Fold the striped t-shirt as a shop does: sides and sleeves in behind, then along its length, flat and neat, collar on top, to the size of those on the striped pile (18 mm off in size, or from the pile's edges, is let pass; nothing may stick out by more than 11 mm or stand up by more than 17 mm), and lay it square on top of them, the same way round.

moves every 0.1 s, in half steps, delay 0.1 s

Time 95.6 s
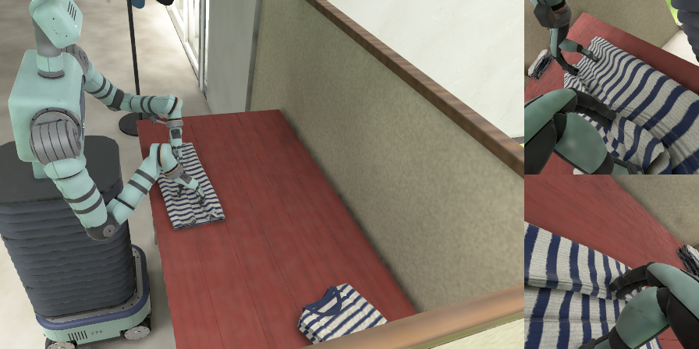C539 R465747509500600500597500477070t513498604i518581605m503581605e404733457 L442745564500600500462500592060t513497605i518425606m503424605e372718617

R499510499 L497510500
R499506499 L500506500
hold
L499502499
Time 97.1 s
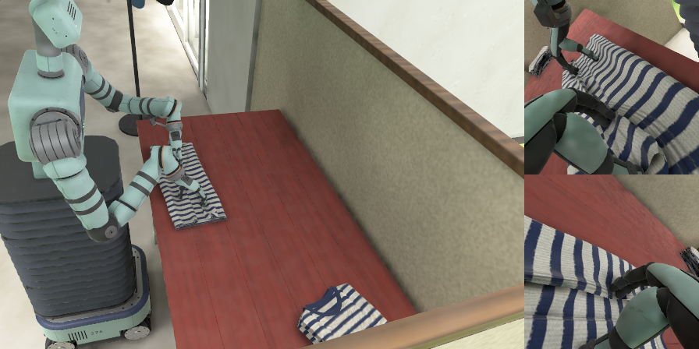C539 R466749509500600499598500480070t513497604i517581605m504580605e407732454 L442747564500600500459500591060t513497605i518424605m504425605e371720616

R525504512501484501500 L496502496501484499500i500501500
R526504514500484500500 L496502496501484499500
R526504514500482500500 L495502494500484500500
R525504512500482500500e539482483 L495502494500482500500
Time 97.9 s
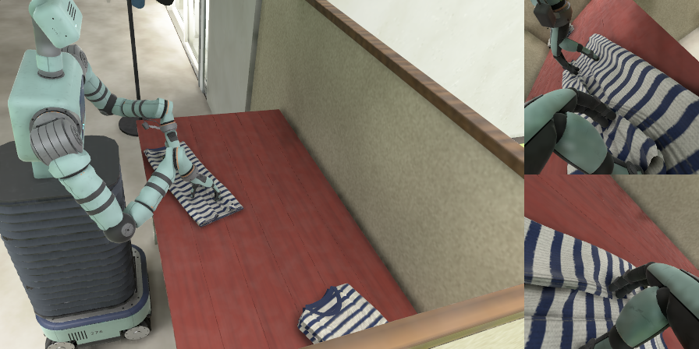C539 R477749515500600500600500504071t513497605i518581605m504581605e421726450 L440747562500600500438500578059t512497605i518425605m503424605e365723613

R522504515501482501500t500501500i500499500m500500501 L495502491500484500500
R522504518501482501500t500506501i500496501m500497500 L496502493500484500500t501500500
R521504516501482501500t501512502i500492501m501495500 L497502491500484500500
R519504515500484500500t501512501i500492501 L496504490500484500500
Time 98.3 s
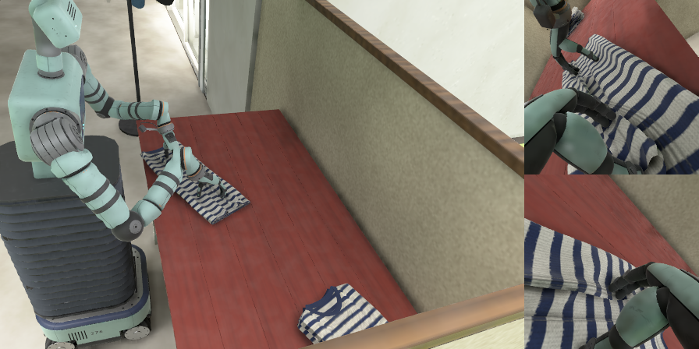C539 R482749519500600500599500517069t512498605i518579606m503579606e428722449 L440747561500600500428500569059t512497605i518425605m504425606e363725610

R515504513500486500500t500507500i500496500 L496504493500486500500m500500499
R510504510501490501500t500501500 L497502494500492500500
R504506507t500498499i500501499 L499502496500496500500t499500500
R501506504500498500500t500498499
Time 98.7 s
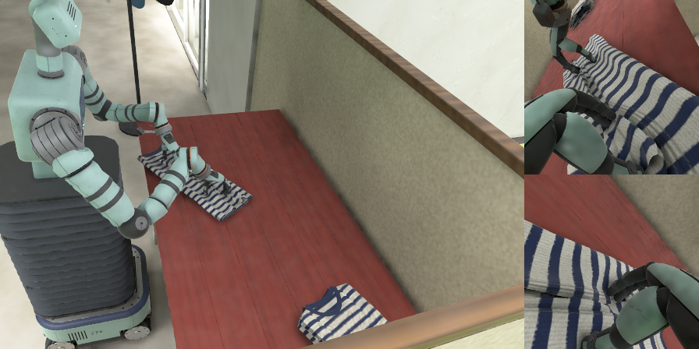C539 R486748521500600500596500527055t513506606i518573606m504575606e432719449 L439747559500600500422500562059t513497605i518425605m504425605e361727608

R500504500500498500500t500498500i500502500 Li500499500m499499500
Rt500500499i501500500m500499500
hold
Rt500500499
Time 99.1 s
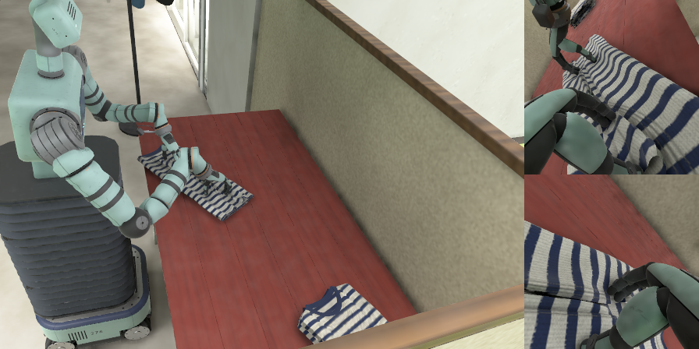C539 R486749522500600500596500528058t513504605i518574606m504574605e432719449 L439747559500600500421500561060t512497605i518424605m503424605e361727607

Ri500499500m500499500 Lt501501500
R497504500t500501500m500498500
L499504499
Le497504491
Ri500499500 Lm501500501
hold
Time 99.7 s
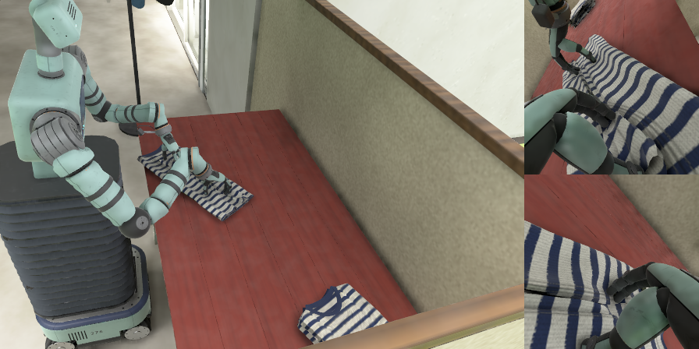C539 R487749522500600500596500528057t513504604i518573606m504573605e432719449 L439747559500600500421500561060t513497605i518424605m503424605e361727607

hold
Li500500499
L499502499500498500500
R499504501500498500500t500497500i500504500m500503500 Lt500499500m500499500
R500504506500494500500t500493500i500508500m500508500 L497502497501496501500
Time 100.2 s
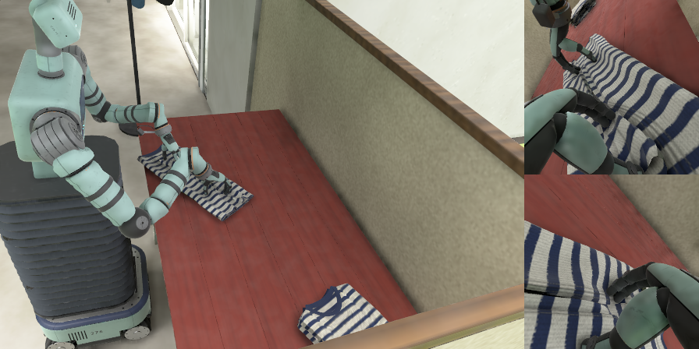C539 R487749522500600500596500528057t513503604i518573605m504573605e432719449 L439747559500600500420500561060t513497605i518424605m504425606e361727606

R504504507500492500500t500492500i500510500m500510500 L496502496501492501500i500500501
R508504509500492500500t500493500i500508499m500509500 L497502494500490500500
R509502513500488500500i500506499m500507500 L499502493500490500500
R511502515500486500500t501498500 L497502491500488500500m500500499
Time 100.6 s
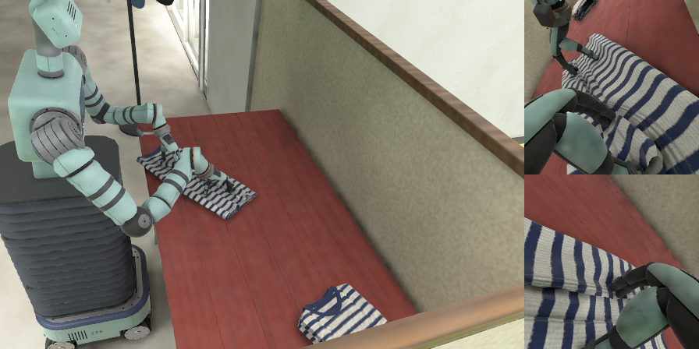C539 R488749524500600500594500534075t512495604i518583605m504583605e434718450 L439747558500600500417500556060t513497604i518424605m504424606e360728604

R512504516501486501500t501499500 L496502490500486500500
R512502516501486501500i500499500 L496502490500486500500
R509502516500486500500t501500500 L496502490500486500500
R509504516500486500500t501501500i500498500 L498502489500486500500
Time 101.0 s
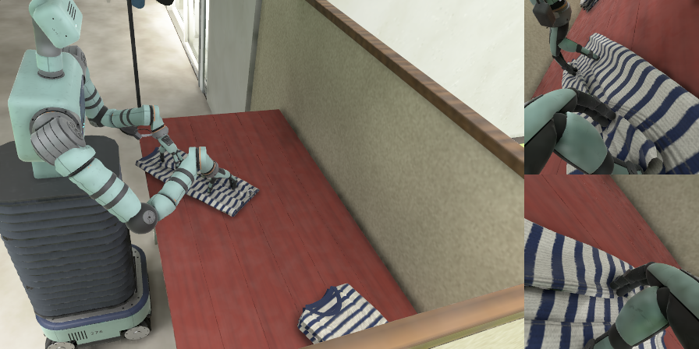C539 R491749527500600500590500544079t513493604i518585605m504585605e437715451 L438747556500600500412500547060t513497604i518424606m504424605e359730601

R509502516501486499500 L498502489501486499500t500501500
R509502516501486499500i500499501m500501500 L496502490501486499500
R508502517500486500500t500501501 L496502490500486500500m499500501
R507502516500486500500m500500499 L498502489500486500500
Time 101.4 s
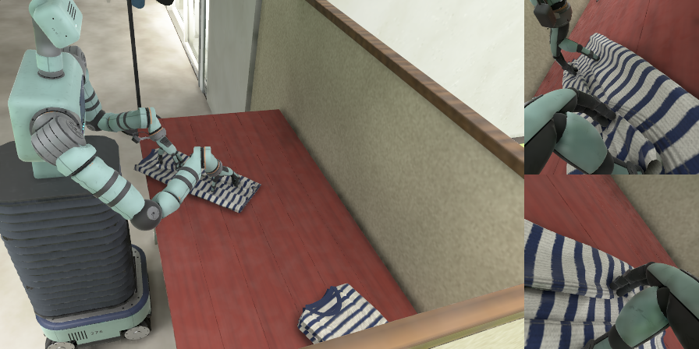C539 R493749531501600500584500554078t513494604i518584605m504585605e440713452 L438747554500600500407500536060t513497604i518424606m504424605e358732596

R507502516500486500500i500499500 L498502489500486500500
R507502516500486500500t500505501i500498500m500499500 L498502489500486500500i500501499
R504502516501486501500t500510502i500495501m500497501 L498502489500486500500t500499500
R504502516501486501500t500515501i500492501m500495501 L496502487500488500500m501500500
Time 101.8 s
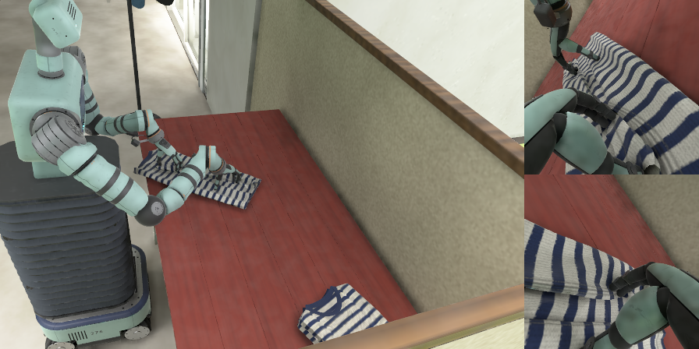C539 R495749535500600500578500562074t513496605i518582606m504584605e443710454 L438747551500600500403500526060t513497604i518425605m503424606e357733590

R504504516500488500500t500511501i500494501m500497501 L496502487500488500500e500504486
R504504516500488500500t500505500i500498500m500499500 L498502489500488500500i500499501e503502494
R502504514500488500500t500500499 L499504493500490500500e504500499
R500504511500492500500t500498499i500502499 L499504493500492500500e506500500
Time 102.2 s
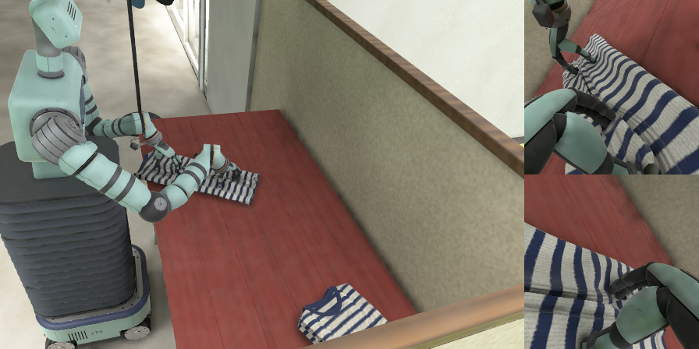C539 R496748538500600500572500570060t513505606i517577607m503579606e445708457 L437747549500600500401500517060t513497604i518424605m503424606e356734587

R498504507500494500500t500498499 L499502496500494500500e503500497
Rm500499500 L497502497e500500497
hold
Ri500499500
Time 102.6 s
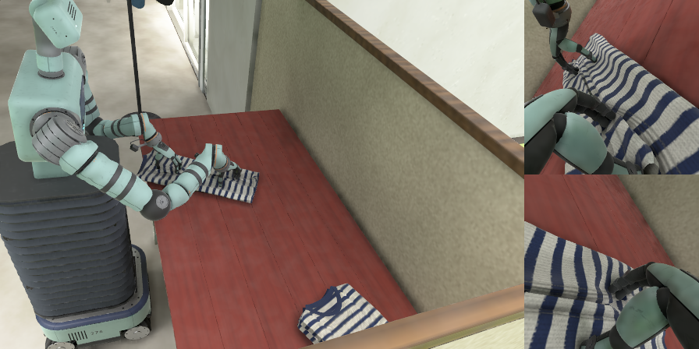C539 R496749539500600500569500572064t513502605i517578606m503579605e446707458 L437747548500600500401500513060t512497604i518424606m503424605e357734586

L500502500
Lm501501499
Lt501500500
hold
hold
Rt500499500
Lm499499501
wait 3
Lt500501500
hold
R497504500501500499500t500499500i500501500m500501500
R496504501504500496500t500495500i500505500m500504500 L499502499500498500500e503498509
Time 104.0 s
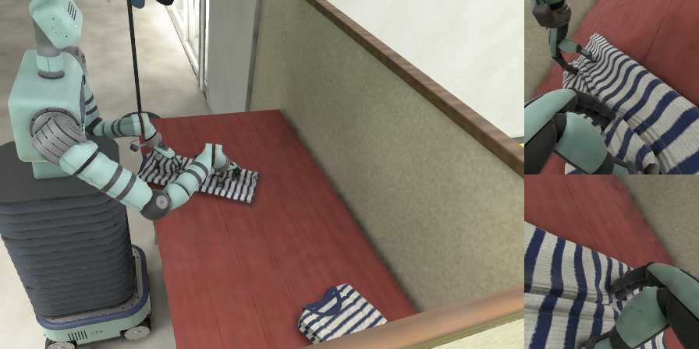C539 R496749539500600500569500572064t512502605i517578606m503579605e446707458 L437747548500600500401500514060t513497604i518424606m503424605e357734586

R496504504504498496500t500490499i500510499m500509500 L497502497500496500500e507496513
R497504506503494497500t501489498i500510498m500509500 L499502496500494500500e507498507
R498504507501492499500t501491498 L499502493500492500500e507500502
R501504510500492500500t501493498m500503500 L499502490500490500500t500499500e506500497
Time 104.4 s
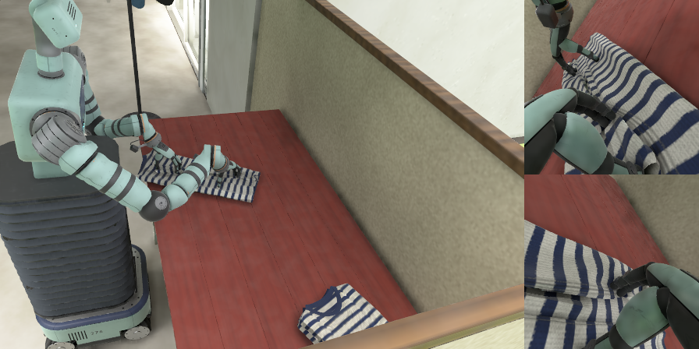C539 R496749541502600503567497574080t512494604i517587605m503587605e445708457 L437747547500600500401500511060t513497604i518424606m503424605e358733588

R500502511500490500500 L498502489500490500500e506500495
R498502513501488499500t501497499 L496502487500488500500e507502493
R497502514501488499500t502499500 L498502489500488500500e507502490
R497502514500488500500t502501500m501501500 L499502490500488500500e507500490
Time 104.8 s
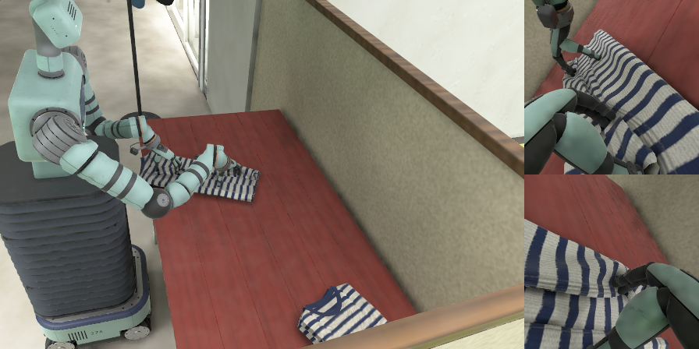C539 R496749543502600503561496579081t512487602i517589604m503589605e446707459 L437747545500600500400500502060t513497604i518424606m503424605e360733587

R500502514500488500500 L499502490500488500500e507500490
R498502516500488500500t501503501 L498502489500488500500e507500490
R497502514500488500500t500503501 L498502489500488500500m501501500e506502486
R497502514501488499500t500504501 L500502489500488500500
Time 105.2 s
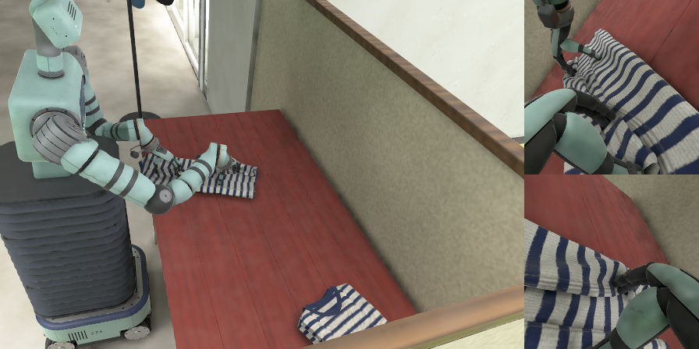C539 R496749546502600503553497585081t514487602i517589604m504590605e448705462 L437747543500600500400500493060t513497604i518424606m503424605e361734585

R495502513501488499500t500504501 L499502487500490500500
R495502513500488500500t500504501 L499502487500490500500
R495502513500488500500t500504501 L499502490500488500500
R495502513500488500500t500505501 L499502490500488500500
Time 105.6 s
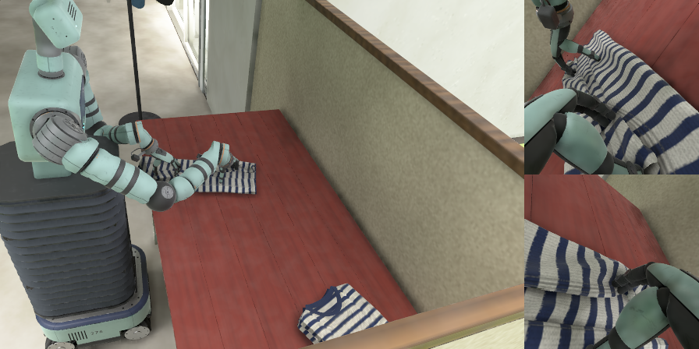C539 R496749549502600503545497589081t513489603i517589604m504590605e449704464 L437747540500600500401500484060t513497604i518424606m504425605e362734580

R495502513500488500500 L500502489500488500500
R494502514501490499500t501504500m499500499 L500504489500488500500m499500499
R495502513501490499500t501502500 L500502489500490500500
R495502510500490500500t501501500 L500502492500492500500
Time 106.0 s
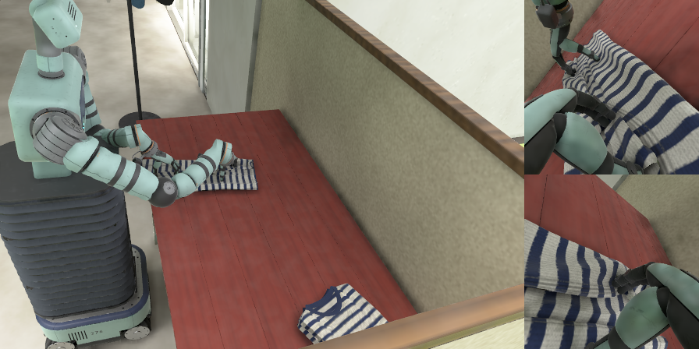C539 R495749552502600503537497593081t513493603i517589604m504590605e449702467 L437747538500600500403500475060t513497604i518424606m504425605e361734574

R497504508500494500500 L500502494500492500500
R497502506500496500500 L499502496m500500501
R497502503m501500500
hold
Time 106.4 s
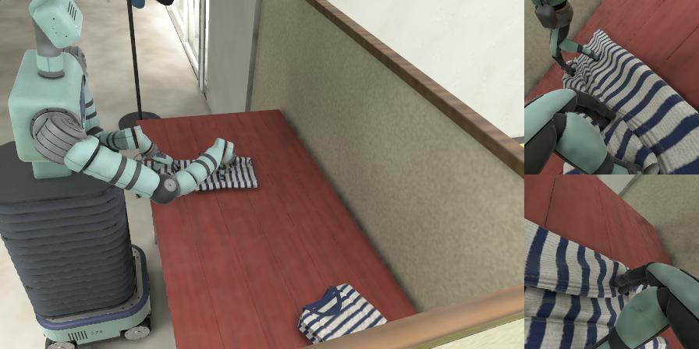C539 R494749554501600503532497595081t513492603i517589604m503590605e450701469 L438747537499600500405500470060t513497604i518424606m503424605e361734570

Lm501500500
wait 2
L499502499500498500500
Lm500501500
Rm500500501
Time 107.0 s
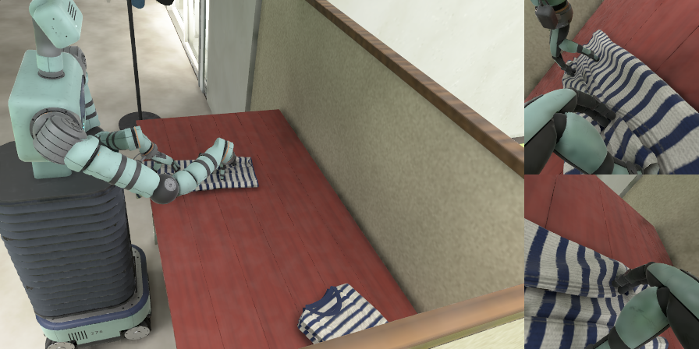C539 R494749554501600503531497595081t513493603i517589604m504590605e450701469 L438747536500600500405500469060t513497604i518424606m504424605e361734570

hold
hold
hold
Lm500500501
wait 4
Rt500501500
Lm500500499
Rm499500499
Rt500502500 Lt500500501
Rt500501500
Lm500501500
Rm500500501
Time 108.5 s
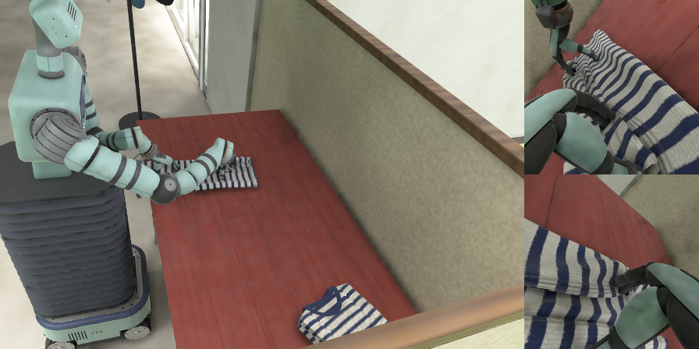C539 R494749554501600503531497595081t513493603i517589604m503590605e450701469 L438747536500600500405500469060t512497605i518424606m503424605e361734570

Lt500493500i500505500m500503500
Lt501487499i500508500m500505500
Rm501500500 Lt501487499i500509500m500505500
Lt501490499i500507500m500506500
Lt500494499i500507499m500508500
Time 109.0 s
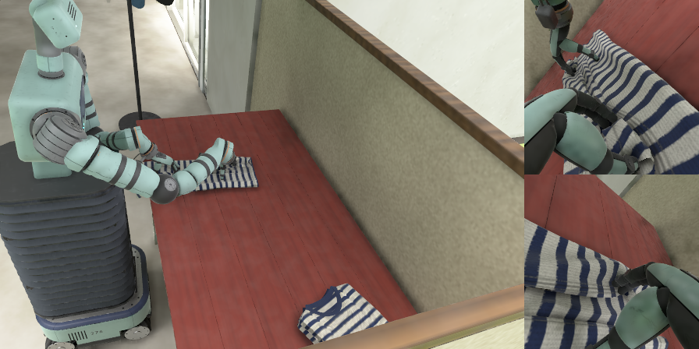C539 R494749554501600503531497595081t513493603i517589604m503590605e450701469 L438747536500600500405500469044t513487605i518431606m503428605e361734570

Lm500508500
Lt500499500m500507500
Li500502500
Lm500503500
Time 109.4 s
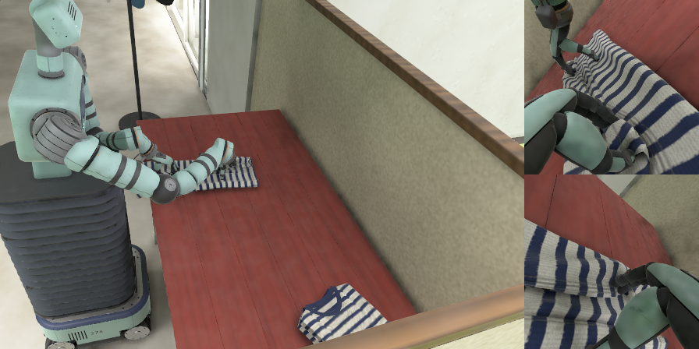C539 R494749554501600503532497595081t513493603i517589604m504590605e450701469 L438747536500600500405500469032t513481604i518437605m503436605e361734570

hold
Li500501500m500502500
hold
Lt499500500
hold
hold
Lm500501500
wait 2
Rm499500500
Lm500501500
hold
R497500500 L499500501
R497494500 L499494501
R500488500m501500500 L497488500
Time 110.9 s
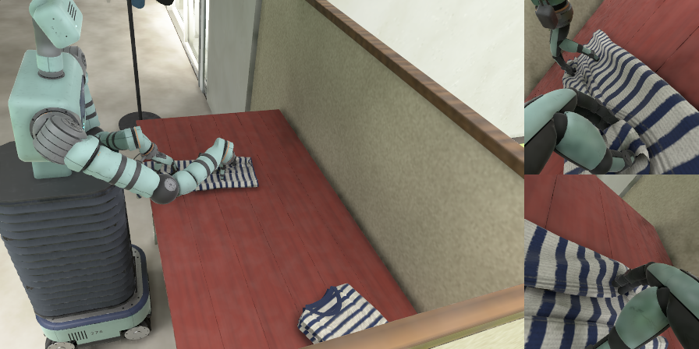C539 R494749554501600503531497595081t513493603i517589604m503590605e450701469 L438747536499600500405500469030t513482604i518439605m503440605e361734570

R500484500t500499501 L497484500e506498497
R497478500t500497501 L499478499e510498499
R497474500t500496500 L499476499e511498495
R497476500 L497476500t500504500i500496500m500495500e511498495
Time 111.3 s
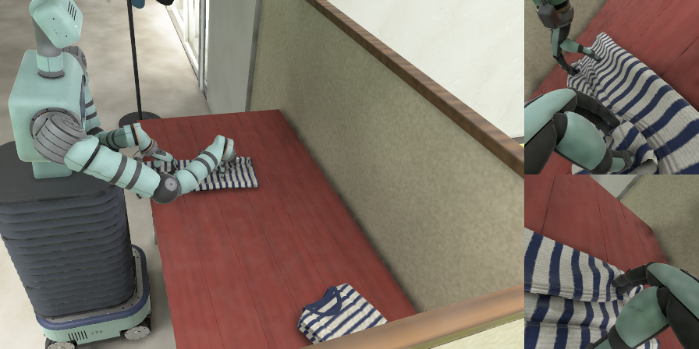C539 R494745554501600503531497595081t513492604i517589604m504590605e450700468 L438743536500600500405500469030t513482604i518439605m504440605e362734569

R497478497501502499500 L499478501500502497500t500510500i500490500m500489500e510498499
R496480496504510499500e506496483 L499482501502502496500t500514500i500486500m500488500e510500507
R493484493506518497500 L497486503503504494500m500489500e511500517
R491484487504524496500 L497486508502504493500i500495500e509500527
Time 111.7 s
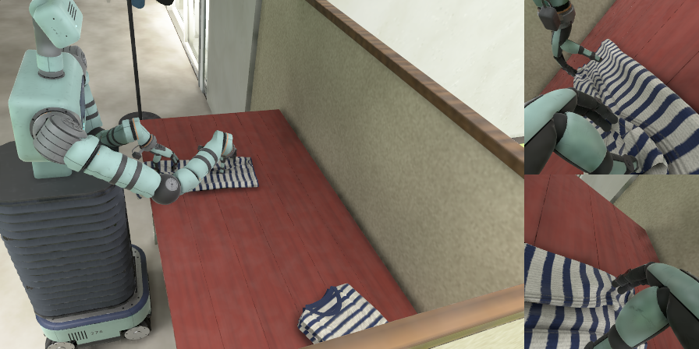C539 R494740554502600504535495594081t513489603i517589604m504590605e452699466 L438738537501600500405501470047t512490605i518430605m503431605e365734569

R485484481504526496500 L497486514500504492500e506500533
R481486474504524496500 L497488520502506493500e502500534
R476486468506524495500 L495488524503506492500
R472488461506526495500 L495490530503504492500
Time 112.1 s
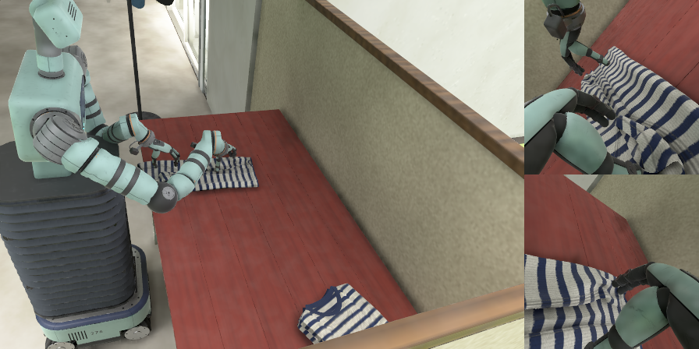C539 R491736550506600507551490585081t513489603i517589604m504590605e450702459 L438735540507600501404507474059t512496604i518425605m503424605e366734575

R467488456504526496500 L493490534502504493500
R465488451504524496500 L495490538502504493500
R461490446504524496500 L494492541503504492500
R457492442504524496500 L494492544503504492500
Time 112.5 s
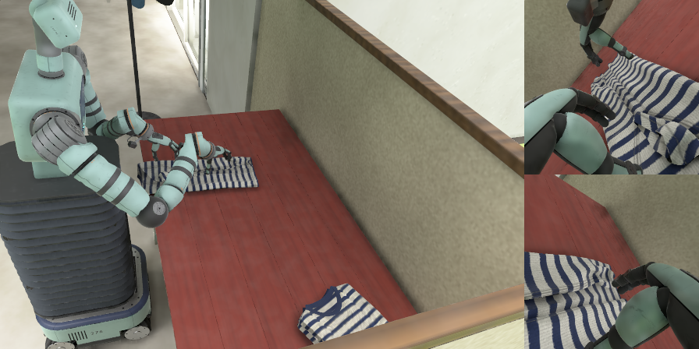C539 R485733540512599510566484573081t513489603i517589604m504590605e444708449 L437732547513599503404513477059t512496604i518425605m503424605e364733584

R454492436504526496500 L493492548502506493500
R451494431504526496500 L493494554500506492500
R450496429504524496500 L494498555502504490500
R448500430504522496500 L494498555503504492500
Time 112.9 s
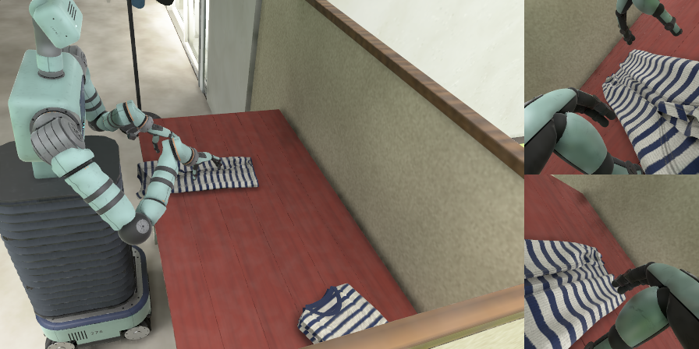C539 R475730526518598512579479558081t513489603i517589604m504590605e434715438 L436730558519598503404520482059t512496604i518425605m503424605e360731598

R453502435503522497500 L493498551503504494500
R461502444503518497500 L494500541502502496500
R467504456501512499500 L498500532502502496500
R478504471500508500500 L496502523
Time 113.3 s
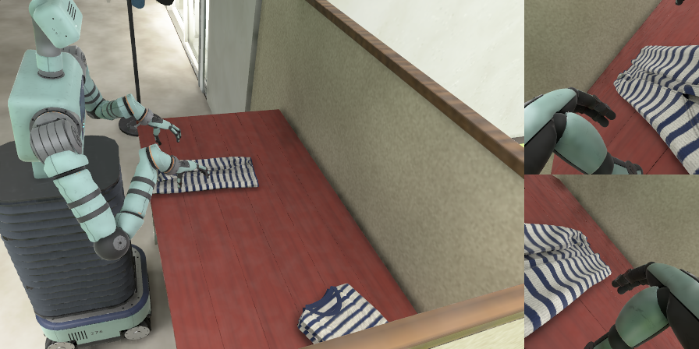C539 R465729512523597512586474543081t513489603i517589604m504590605e420719428 L435729569524597504404525484059t512496604i518425605m503424605e354725611

R488502484500504500500 L498504513
R496502493499502499500 L500502506
hold
hold
